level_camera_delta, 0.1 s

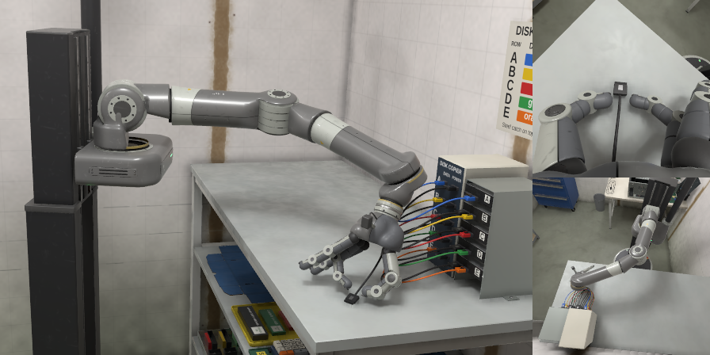R 218 594 1316, -36 86 -37, -79 -7 61, 26, tips 0 -26 158, 30 123 159, 0 23 160, -30 125 157. Base. Camera 613, 1 26 97, 100 -5 0

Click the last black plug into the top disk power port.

R498505498503501496499t500500500i500503497m500500500r500500500 B500500500
